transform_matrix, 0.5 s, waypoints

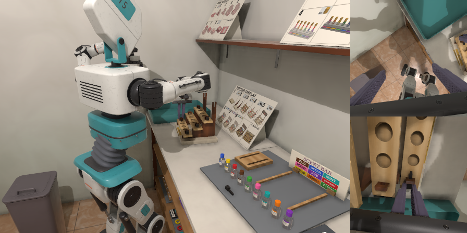R 558 27 875, 13 16 -98, -75 67 1, 13. L 351 266 1116, 0 0 -100, 50 -86 0, 128. Base. Camera -506 -838 1407, 71 61 -36, 65 -76 -1
right matrix: -0.652 -0.746 0.133 0.558 -0.729 0.665 0.160 0.027 -0.208 0.008 -0.978 0.875; gripper: 0.013
left matrix: 0.864 0.503 0.001 0.351 0.503 -0.864 0.001 0.266 0.002 0.000 -1.000 1.116; gripper: 0.128
base: 0.000 0.000 0.000

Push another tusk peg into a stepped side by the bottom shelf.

right matrix: -0.651 -0.747 0.133 0.560 -0.730 0.665 0.158 0.029 -0.207 0.006 -0.978 0.875; gripper: 0.028
